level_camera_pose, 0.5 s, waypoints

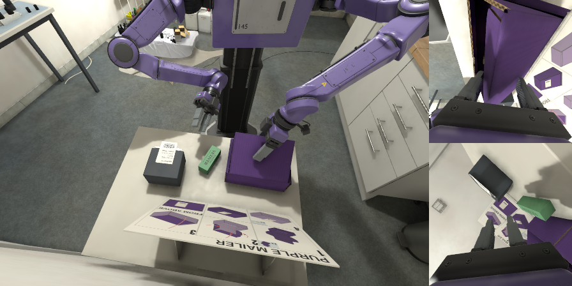R -47 576 444, -30 25 -92, 63 77 1, 29. L 157 569 347, -40 90 -16, -14 -23 -96, 71. Base. Camera 693, 1 84 54, 100 -2 0
R488644361470525408563577501029 L539642337460590484486477404071 B500500500

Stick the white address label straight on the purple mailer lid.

R474648359465519408525596511033 L540645339460590482486475404070
